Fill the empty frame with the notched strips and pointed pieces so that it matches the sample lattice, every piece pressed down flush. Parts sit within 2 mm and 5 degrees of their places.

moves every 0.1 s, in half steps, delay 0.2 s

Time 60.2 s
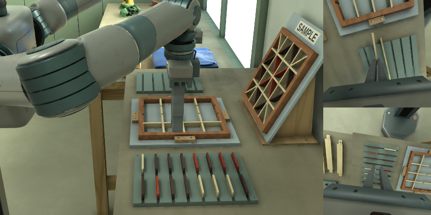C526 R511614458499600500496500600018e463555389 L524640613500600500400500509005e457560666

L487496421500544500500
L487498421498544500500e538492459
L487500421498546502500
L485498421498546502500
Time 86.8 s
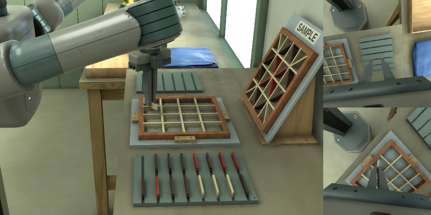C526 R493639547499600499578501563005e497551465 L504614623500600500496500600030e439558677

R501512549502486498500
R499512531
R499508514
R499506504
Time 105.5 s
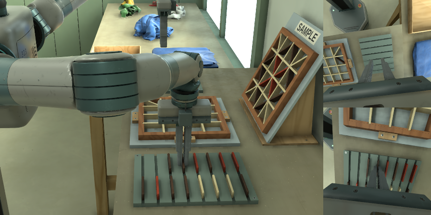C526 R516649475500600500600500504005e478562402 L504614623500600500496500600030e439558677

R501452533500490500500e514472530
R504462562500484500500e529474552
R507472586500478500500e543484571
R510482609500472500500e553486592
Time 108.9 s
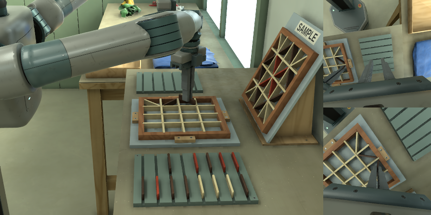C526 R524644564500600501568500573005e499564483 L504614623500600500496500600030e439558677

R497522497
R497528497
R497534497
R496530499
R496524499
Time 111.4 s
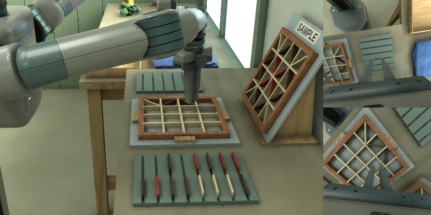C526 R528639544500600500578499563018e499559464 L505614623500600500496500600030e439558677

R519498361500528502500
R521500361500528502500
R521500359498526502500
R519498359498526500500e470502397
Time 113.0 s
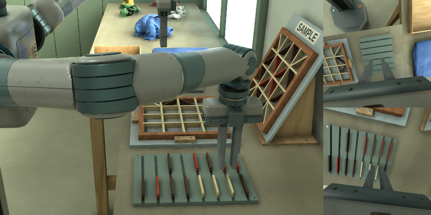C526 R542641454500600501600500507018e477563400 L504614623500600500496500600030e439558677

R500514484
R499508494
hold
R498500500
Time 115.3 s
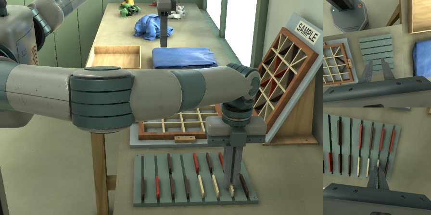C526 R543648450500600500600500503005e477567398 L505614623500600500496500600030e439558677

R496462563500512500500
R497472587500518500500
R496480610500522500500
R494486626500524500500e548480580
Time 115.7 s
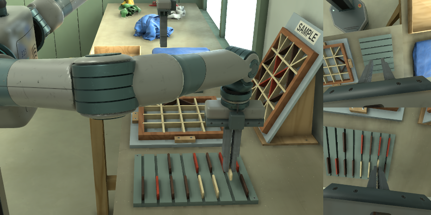C526 R543640457500600500600500499005e478563401 L504614623500600500496500600030e439558677

R492492636502526498500e550480589
R494496638502528498500
R494498638502528498500
R494498638502528500500
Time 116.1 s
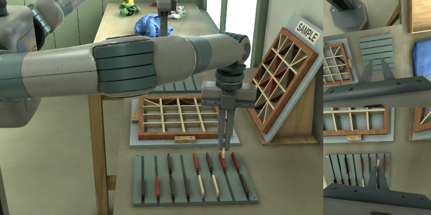C526 R542638479500600500599500484005e485559414 L505614623500600500496500600030e439558677

R494498638500526500500
R494498638500526500500e537496617
R494500638500526498500e530494620
R494498636502528498500
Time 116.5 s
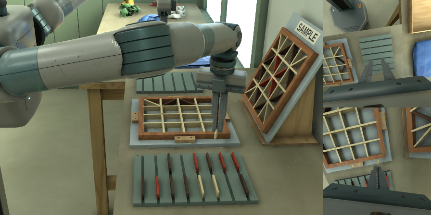C526 R541638503499600500595500468005e493557432 L505614623500600500496500600030e439558677

R494498636500528498500
R494498636502528498500
R492500636500526498500
R492500634500526498500
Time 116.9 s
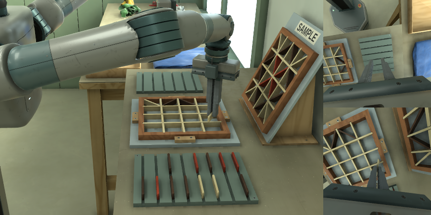C526 R541638530500600500587500451005e498556458 L504614623500600500496500600030e439558677

R494502628500524498500
R494504616502522498500
R495508595502520498500
R496512573502516498500
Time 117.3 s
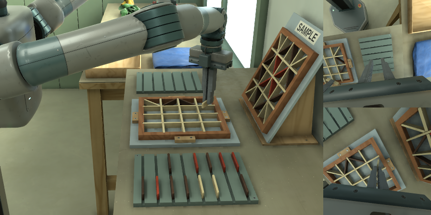C526 R540639551500600499580500440005e499558475 L504614623500600500496500600030e439558677

R497512551
R497512530500506498500
R497508514
R497504503500502500500
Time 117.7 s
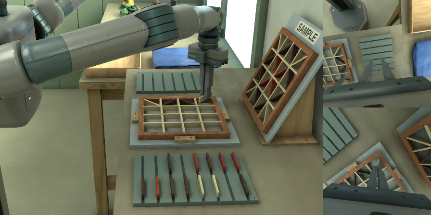C526 R539641564500600500574500433005e497562490 L504614623500600500496500600030e439558677

hold
hold
hold
R498502498
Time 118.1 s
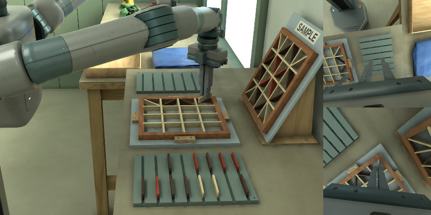C526 R539642565500600500573500432005e497563491 L504614623500600500496500600030e439558677

R498506498
R498512498
R498516498
hold
R498506500
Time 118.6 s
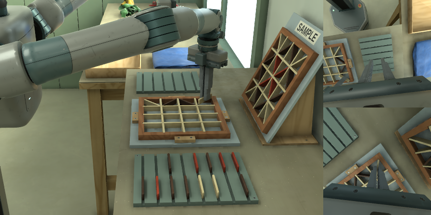C526 R539644565500600500573500432005e497564491 L504614623500600500496500600030e439558677

hold
hold
R498512500e498506508
R498520500
R498526500
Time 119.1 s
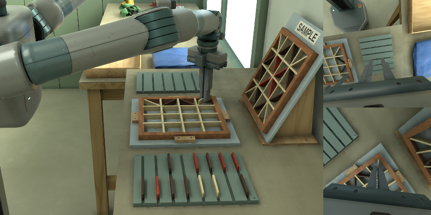C526 R539644565500600500573500432005e497564491 L504614623500600500496500600030e440558677

R500528500
R500524500
R500522500
R500518500
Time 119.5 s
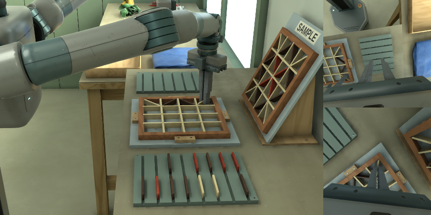C526 R539647565500600500573500432005e497565492 L504614623500600500496500600030e440558677

R500520500
hold
hold
R500510500
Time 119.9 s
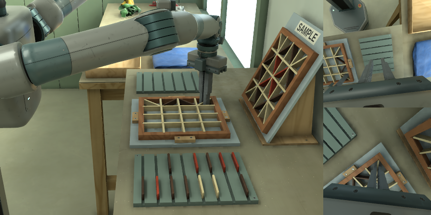C526 R539648565500600499573500432005e497566492 L504614623500600500496500600030e440558677

R500502500502500500513
hold
R500500500
R500500500500500498500
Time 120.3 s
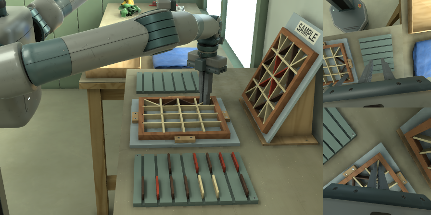C526 R539648565499600500573500432005e498566492 L504614623500600500496500600030e440558677

hold
hold
R497492497
R497478497
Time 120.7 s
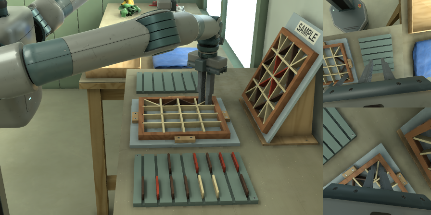C526 R539649565500600500573500432018e498566492 L505614623500600500496500600030e439558677

R497460495
R491454484500496500500
R485458466500492500500
R476468441500486500500
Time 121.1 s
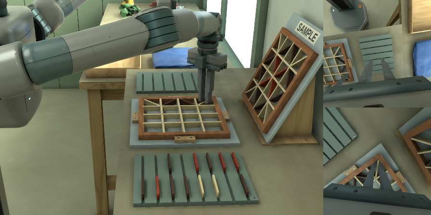C526 R539645565500600500573500432018e497564491 L505614623500600500496500600030e439558677

R471474420500480500500
R463482399500476502500
R458490386500472502500
R455494379500470502500e497478378
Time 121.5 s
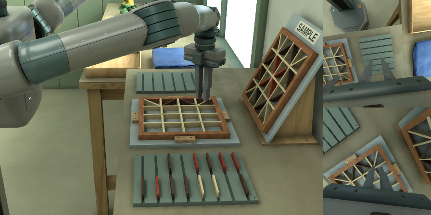C526 R536639555501600500579499439018e498558481 L504614623500600500496500600030e439558677

R454498377500470502500
R454498377500470502500
R452498376500470502500
R452498376500470502500
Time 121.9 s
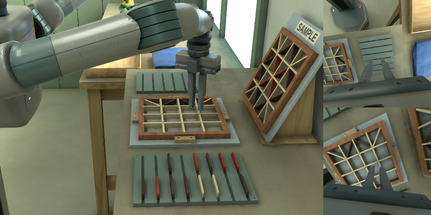C526 R529638534501600500589499454018e497553459 L504614623500600500496500600030e439558677

R454498377500470502500
R454498377500470502500e463502383
R454498377500470500500e456502386
R454498377500470500500e450506386
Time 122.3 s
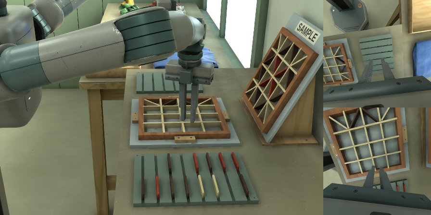C526 R520638510500600500596500473018e491552432 L504614623500600500496500600030e439558677

R453500379500470502500e447512390
R456506384498472502500
R460512395498474502500
R466518412498478502500
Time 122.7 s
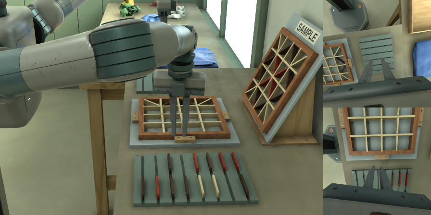C526 R513638492501600501599499489018e484553416 L504614623500600500496500600030e439558677

R474522433500482502500
R482522453500488502500
R488520471
R493514484
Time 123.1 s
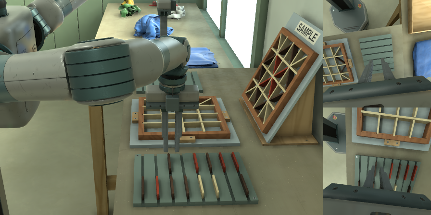C526 R508642477500600500600500502018e475558400 L504614623500600500496500600030e439558677

R495510493
hold
hold
hold
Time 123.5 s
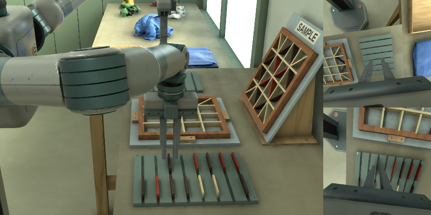C526 R507644475500600500600500503018e474559398 L504614623500600500496500600030e439558677

R498510500500498500500
R498520502
R498526500e507510504
R498524500
R498514500500500498500
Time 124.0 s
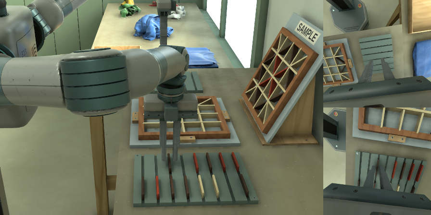C526 R507646475500600500600500504018e475560398 L504614623500600500496500600030e439558677

hold
hold
R498500500500500500482
hold
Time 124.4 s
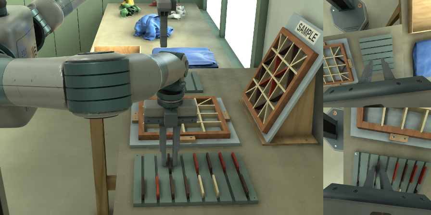C526 R507649475500600500600500504018e475561399 L504614623500600500496500600030e439558677

hold
hold
R498496498
R498478498
R498460502
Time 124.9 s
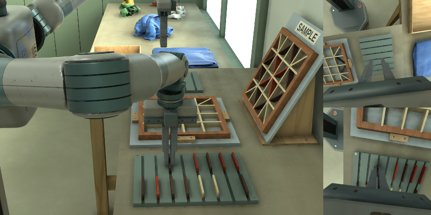C526 R507649475500600500600500504005e475561399 L504614623500600500496500600030e439558677

R496450516500506500500
R493452533500510500500
R489462559500518500500e526466549
R486472581500526500500
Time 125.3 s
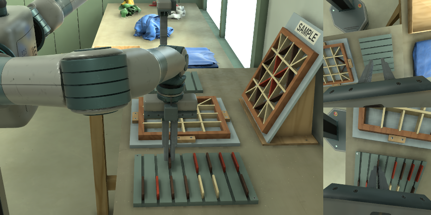C526 R507644476500600500600500503005e475559399 L504614623500600500496500600030e439558677

R481480604500532500500
R478488618500536500500
R476492626502538498500e553472612
R475498628502540498500e549474620
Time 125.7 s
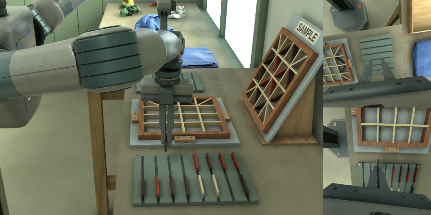C526 R505639488500600500599500489005e480553409 L504614623500600500496500600030e439558677

R475498628502540498500e544478623
R475498628502540500500e539484626
R477498628502540500500e533484628
R478500626502540500500
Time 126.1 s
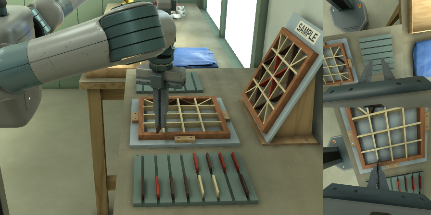C526 R501638510500600499594500467005e489548430 L504614623500600500496500600030e439558677

R478502618502538498500
R478506606502534498500
R482510588502528498500
R487512569500522500500
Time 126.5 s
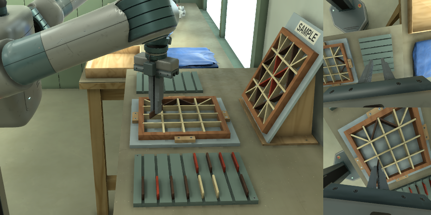C526 R497639535500600500582500443005e494545456 L504614623500600500496500600030e439558677

R489512547500516500500
R493512529
hold
R497506503502502498500
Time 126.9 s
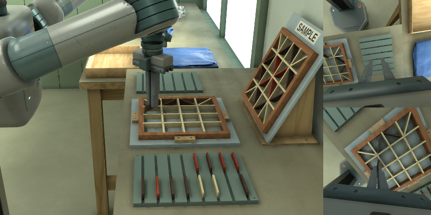C526 R495641547500600499574500433005e495546467 L504614623500600500496500600030e439558677

hold
hold
R498498498500500500500
hold
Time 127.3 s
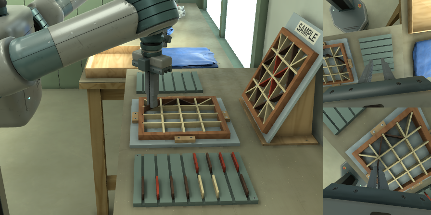C526 R495642548500600500573500432005e495546468 L504614623500600500496500600030e439558677

hold
R498502498
R498506498
R498512498
R498514498
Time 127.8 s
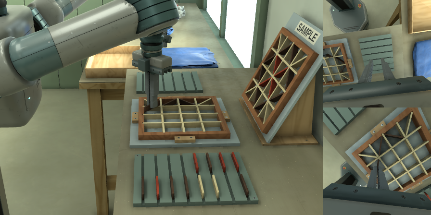C526 R495642548500600500573500432005e495546468 L504614623500600500496500600030e439558677

R498512498
hold
hold
hold
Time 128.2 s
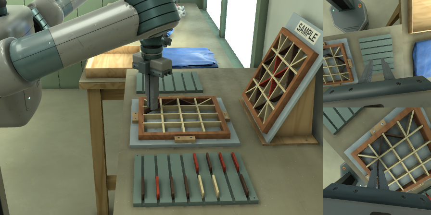C526 R495644548500600500573500432005e496547468 L504614623500600500496500600030e439558677

R498510500
R498518500
R498524500
R498526498e504514509
R498526498
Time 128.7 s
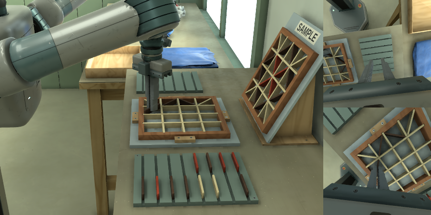C526 R495645548500600500573500432005e496548468 L504614623500600500496500600030e440558677

R498524500
R498520500
R498520500
hold
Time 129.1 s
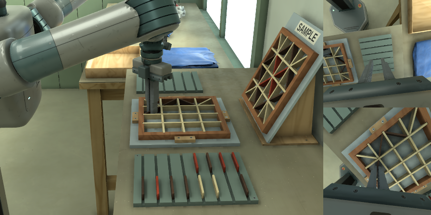C526 R495648548500600500573500432005e496549469 L504614623500600500496500600030e440558677

hold
R498510500
R498500500500500502513
R498498500
hold
